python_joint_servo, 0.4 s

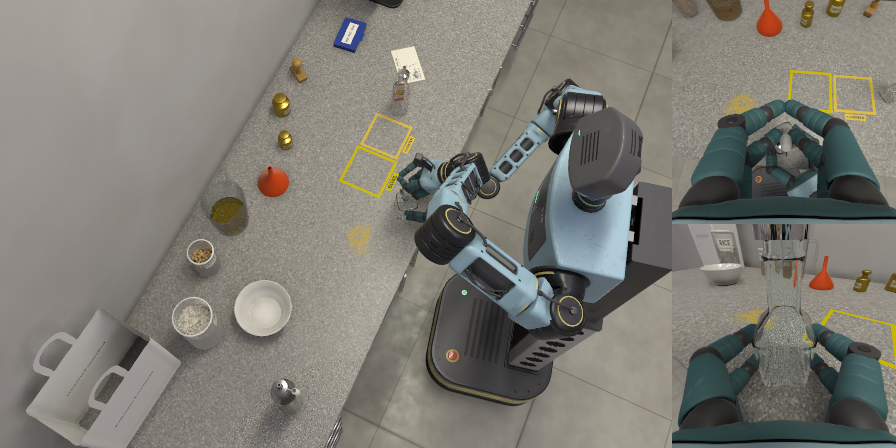R joints -8 45 -55 109 97 36 22, 409 -108 955, 91 37 -21, 37 -93 0, 48, tips 19 -31 130, 19 33 131, -19 33 131, -19 -31 131. L joints 113 -12 -119 106 61 -69 -148, 424 -108 1102, 67 -8 -74, -12 -99 0, 0, tips 19 7 131, 19 -6 130, -19 -9 131, -19 13 131. Torso joints 866. Camera 390 652 2669, 11 -36 -93, -97 -25 -2
right.servo_j([-0.139, 0.782, -0.965, 1.909, 1.694, 0.627, 0.380])
right.gripper.move(0.048)
right.move_thumb(0.019, -0.031, 0.130)
right.move_index(0.019, 0.033, 0.131)
right.move_middle(-0.019, 0.033, 0.131)
right.move_ring(-0.019, -0.031, 0.131)
left.servo_j([1.967, -0.204, -2.080, 1.851, 1.059, -1.205, -2.576])
left.gripper.move(0.000)
left.move_thumb(0.019, 0.007, 0.131)
left.move_index(0.019, -0.006, 0.130)
left.move_middle(-0.019, -0.009, 0.131)
left.move_ring(-0.019, 0.013, 0.131)
torso.move(0.866)

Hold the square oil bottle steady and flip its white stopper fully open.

right.servo_j([-0.138, 0.781, -0.965, 1.905, 1.692, 0.626, 0.385])
right.gripper.move(0.033)
right.move_thumb(0.019, -0.005, 0.122)
right.move_index(0.019, -0.010, 0.113)
right.move_middle(-0.019, -0.009, 0.113)
right.move_ring(-0.019, 0.009, 0.113)
left.servo_j([2.006, -0.187, -2.031, 1.908, 1.096, -1.244, -2.570])
left.move_thumb(0.019, 0.006, 0.130)
left.move_index(0.019, -0.002, 0.129)
left.move_middle(-0.019, -0.005, 0.129)
left.move_ring(-0.019, 0.007, 0.129)
